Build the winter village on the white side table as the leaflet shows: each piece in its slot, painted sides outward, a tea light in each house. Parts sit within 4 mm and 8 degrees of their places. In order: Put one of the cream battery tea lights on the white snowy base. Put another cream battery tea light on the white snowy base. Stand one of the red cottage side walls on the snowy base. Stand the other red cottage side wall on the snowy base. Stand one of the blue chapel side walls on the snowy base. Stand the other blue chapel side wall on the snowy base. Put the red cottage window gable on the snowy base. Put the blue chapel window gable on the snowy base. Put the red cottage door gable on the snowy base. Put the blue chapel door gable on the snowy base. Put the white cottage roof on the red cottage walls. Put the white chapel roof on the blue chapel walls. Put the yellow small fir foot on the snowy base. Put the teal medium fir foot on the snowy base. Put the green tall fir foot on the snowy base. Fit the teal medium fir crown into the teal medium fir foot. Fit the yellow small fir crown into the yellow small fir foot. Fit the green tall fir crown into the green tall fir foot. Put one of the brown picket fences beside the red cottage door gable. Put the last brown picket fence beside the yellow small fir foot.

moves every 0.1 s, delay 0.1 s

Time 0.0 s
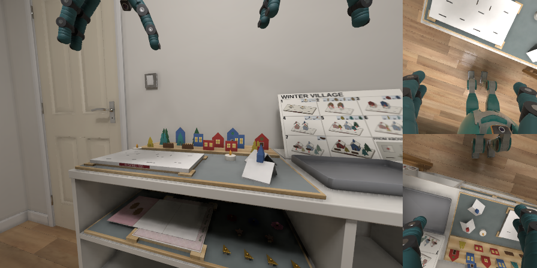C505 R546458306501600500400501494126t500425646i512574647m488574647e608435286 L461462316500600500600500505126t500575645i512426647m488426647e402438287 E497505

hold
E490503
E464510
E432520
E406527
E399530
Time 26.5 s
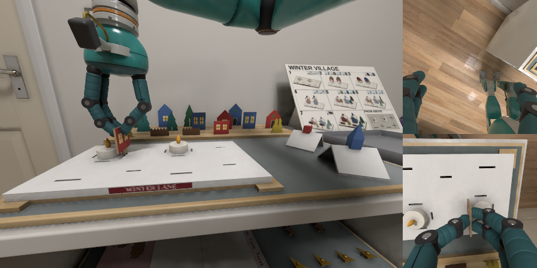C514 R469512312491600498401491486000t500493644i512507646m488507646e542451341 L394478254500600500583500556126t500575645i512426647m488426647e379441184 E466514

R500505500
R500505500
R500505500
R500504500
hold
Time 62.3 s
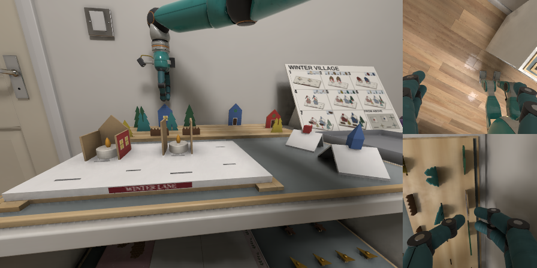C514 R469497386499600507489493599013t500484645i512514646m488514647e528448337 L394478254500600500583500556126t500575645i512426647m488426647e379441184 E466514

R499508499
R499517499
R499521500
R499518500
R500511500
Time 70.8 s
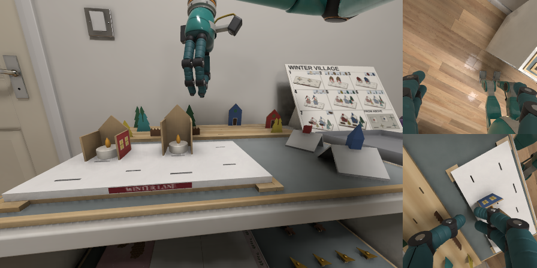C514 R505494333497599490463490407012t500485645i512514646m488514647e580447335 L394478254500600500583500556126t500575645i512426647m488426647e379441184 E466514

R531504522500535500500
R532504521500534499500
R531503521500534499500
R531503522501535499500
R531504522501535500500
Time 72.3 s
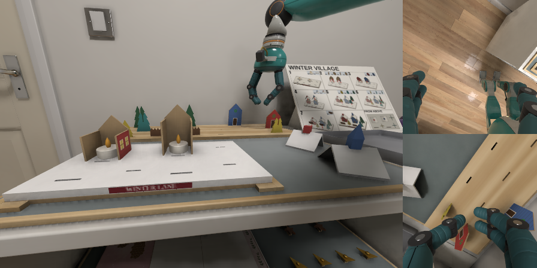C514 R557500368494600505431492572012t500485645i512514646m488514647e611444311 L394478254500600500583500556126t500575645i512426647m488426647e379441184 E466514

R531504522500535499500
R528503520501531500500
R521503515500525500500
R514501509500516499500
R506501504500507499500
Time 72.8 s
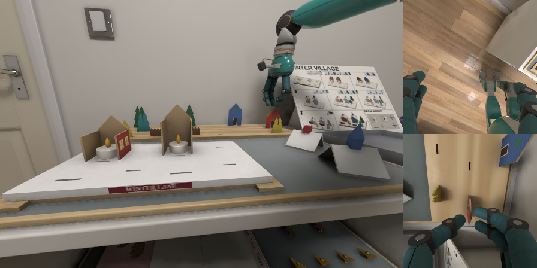C514 R572502379498600507483493598012t500485645i512514646m488514647e611444311 L394478254500600500583500556126t500575645i512426647m488426647e379441184 E466514

hold
hold
hold
R498508499500499500500
R498515498
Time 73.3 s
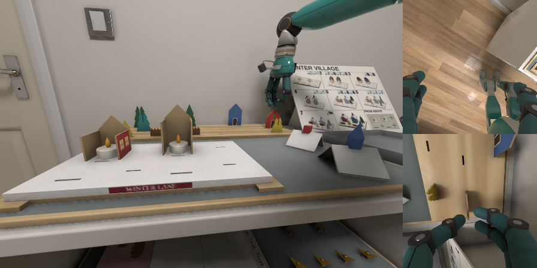C514 R573502380499600507489493599012t500485645i512514646m488514647e611444312 L394478254500600500583500556126t500575645i512426647m488426647e379441184 E466514

R499519498500499500500
R500518499
R500511500
hold
hold
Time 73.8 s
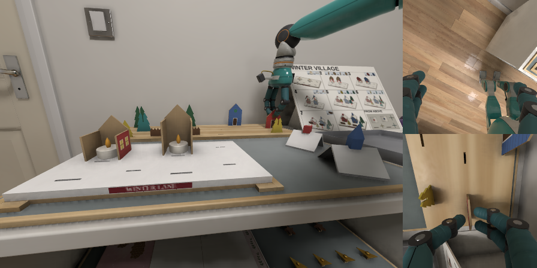C514 R573510379499600507488493599012t500485645i512514646m488514647e611445312 L394478254500600500583500556126t500575645i512426647m488426647e379441184 E466514

hold
Rt500505500i500495500m500495500
hold
Rt500505500m500495500
Rt500505500i500495500m500495500
Rt500505500i500495500m500495500
Rt500501500i500495500m500495500
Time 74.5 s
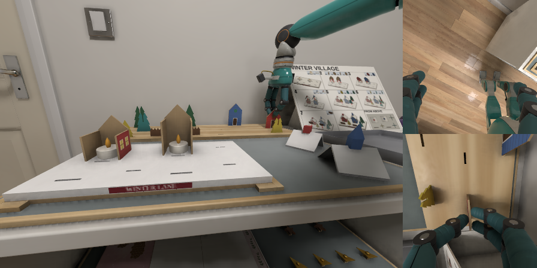C514 R573510379499600507488493599002t500490646i512509647m488509647e611445312 L394478254500600500583500556126t500575645i512426647m488426647e379441184 E466514

R500495500t500510495i500493496m500492496
R500486500t500521487i500485491m500484491
R496476498t500529480i500479487m500479487
R489469493t500528482
R475471483i500479489
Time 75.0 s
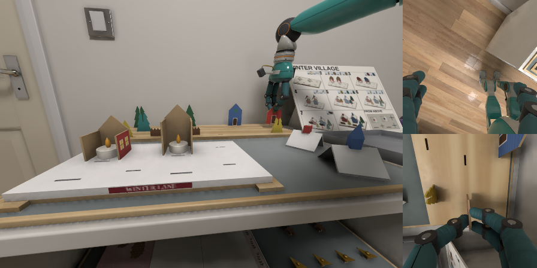C514 R572504379499600507488493599000t500493644i512507646m488507646e611444311 L394478254500600500583500556126t500575645i512426647m488426647e379441184 E466514

R459480472m500479489
R449486465
R446488463
R445488462
R446489462499500501500
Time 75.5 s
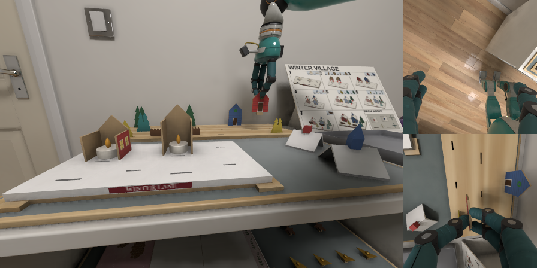C514 R550493364500600508488492599000t500493644i512507646m488507646e608444314 L394478254500600500583500556126t500575645i512426647m488426647e379441184 E466514

R446489462
R446488462e467504528
R446488463e458501529
R446488463e453500528
R446489462
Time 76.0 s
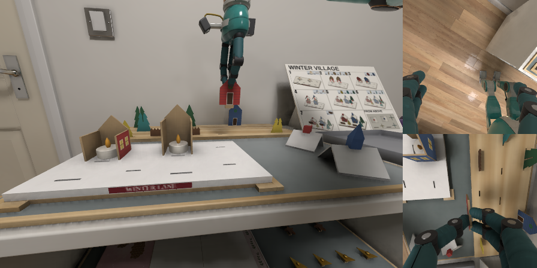C514 R521487344499600508488492599000t500493644i512507646m488507646e592447328 L394478254500600500583500556126t500575645i512426647m488426647e379441184 E466514

R446489462
R446489462
R446488462e439484507
R447488462e440478499
R447489462e438481494
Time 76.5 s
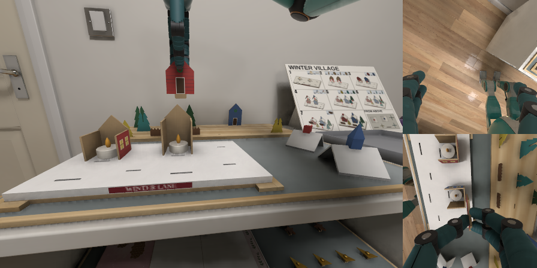C514 R491481323499600508488492599000t500493644i512507646m488507646e559443339 L394478254500600500583500556126t500575645i512426647m488426647e379441184 E466514

R450496464e445481489
R455506468e453485487
R465517476
R478527485
R489533493
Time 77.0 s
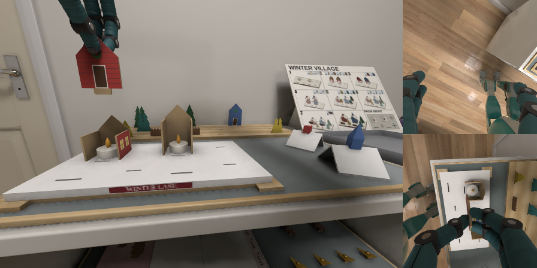C514 R466481305500600508488492599000t500493644i512507646m488507646e531436334 L394478254500600500583500556126t500575645i512426647m488426647e379441184 E466514

R496532497
R499530499
R500529500
R500527500
R500524500t500526484m500478488
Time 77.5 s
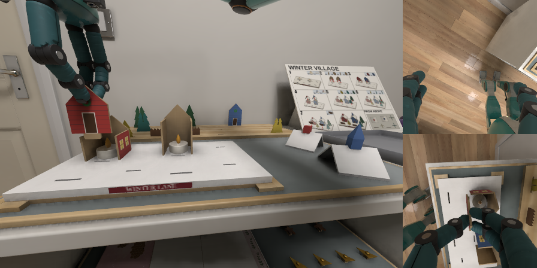C514 R462500303499600508488492599000t500493644i512507646m488507646e527446336 L394478254500600500583500556126t500575645i512426647m488426647e379441184 E466514

R500517500
R500507500
hold
hold
R500500502
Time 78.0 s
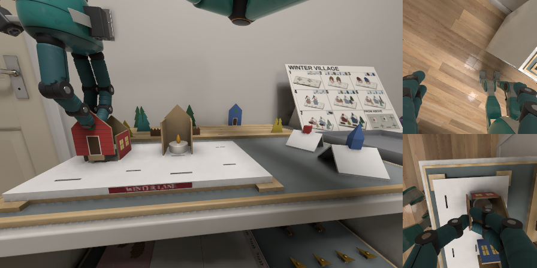C514 R462506303499600508488492599000t500493644i512507646m488507646e527448336 L394478254500600500583500556126t500575645i512426647m488426647e379441184 E466514

R500501504501500499500
R501502504
R500501503501500499500
R500502502
R500504500
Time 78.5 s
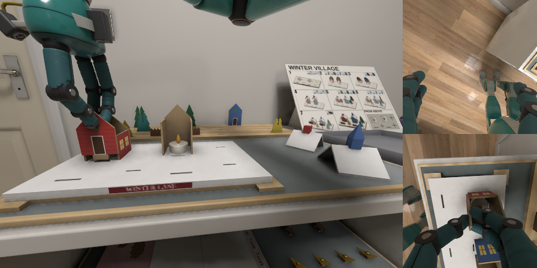C514 R462506305500600509488491599000t500493644i512507646m488507646e527449336 L394478254500600500583500556126t500575645i512426647m488426647e379441184 E466514

R500505499
R500505500
R500505501
R500505501
R500503500
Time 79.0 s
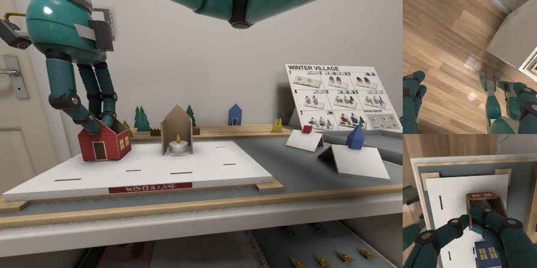C514 R462509305500600509488491599000t500493644i512507646m488507646e526450337 L394478254500600500583500556126t500575645i512426647m488426647e379441184 E466514

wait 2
Rt500520489i500483492m500483492
Rt500507497i500494498m500494498
Rt500499500i500501500m500501500
Rt500498500i500502500m500502500
Rt500497500i500503500m500503500
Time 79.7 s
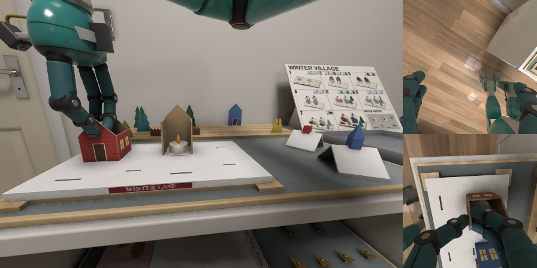C514 R462509305500600509488491599000t500491645i512508646m488508647e526450337 L394478254500600500583500556126t500575645i512426647m488426647e379441184 E466514

Rt500496500i500504500m500504500
Rt500495500i500505500m500505500
hold
hold
hold
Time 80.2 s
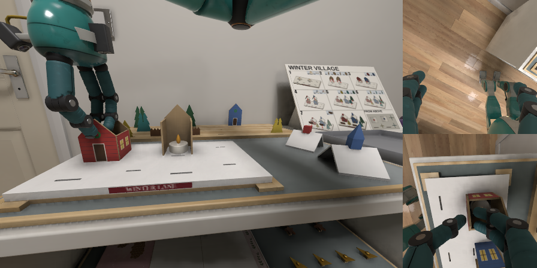C514 R462509305500600509488491599011t500486645i512513646m488513646e526450337 L394478254500600500583500556126t500575645i512426647m488426647e379441184 E466514

R500499500
R500490500e500492498
R501480501t500499500e504486498
R504473505
R510472512
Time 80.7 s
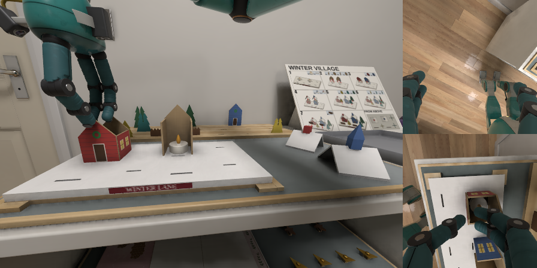C514 R463504305500600509488491599012t500485645i512514646m488514646e527447336 L394479254500600500583500556126t500575645i512426647m488426647e379441184 E466514

R523480527
R535492541
R542499548
R543499550500500500500e557501503
R542498549
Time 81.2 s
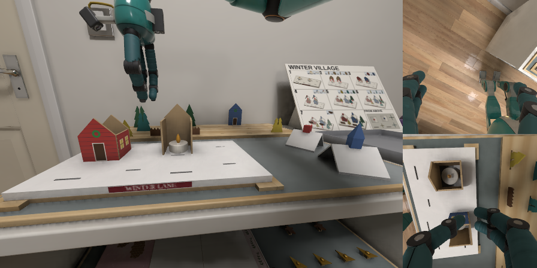C514 R479497324500600509488491599012t500484645i512514646m488514646e547445339 L394478254500600500583500556126t500575645i512426647m488426647e379441184 E466514

R542498549
R542499549500501500500
R542498549
R542498549500500500500
R542498549
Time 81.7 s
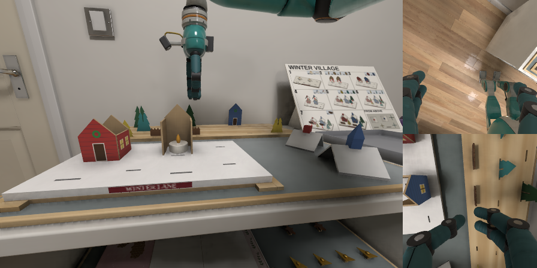C514 R503496351499600508489492599012t500484645i512514646m488514646e574447337 L394478254500600500583500556126t500575645i512426647m488426647e379441184 E466514

R542498549e525500490
R542498549e520499491
R543498549e515500493
R542499548e509501496
R540499546
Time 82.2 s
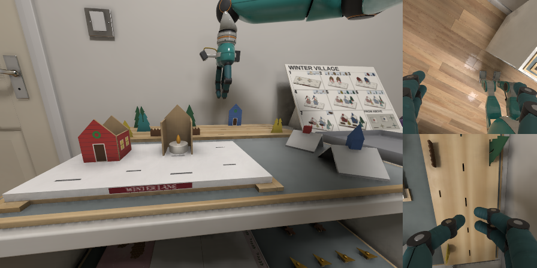C514 R526495377499600507489493599012t500484645i512514646m488514646e586448332 L394478254500600500583500556126t500575645i512426647m488426647e379441184 E466514

R537500542
R525505529
R513509516
R505507507
hold
